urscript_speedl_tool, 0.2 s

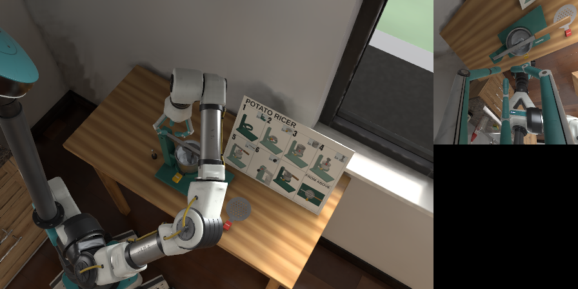R -152 1147 684, -23 97 12, -6 11 -99, 27, tips 0 -20 199, 18 10 199, -17 10 199. Base. Camera 1500, -1 88 48, 100 1 0

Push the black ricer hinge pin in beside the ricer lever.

speedl(in_tool([-0.182, -0.062, -0.051, -0.04, 0.14, -1.18]), a=5)
rq_move(216)
set_thumb([0.000, 0.000, 0.000])
set_index([0.000, 0.000, 0.000])
set_middle([0.000, 0.000, 0.000])
set_base([0.000, 0.000, 0.00])
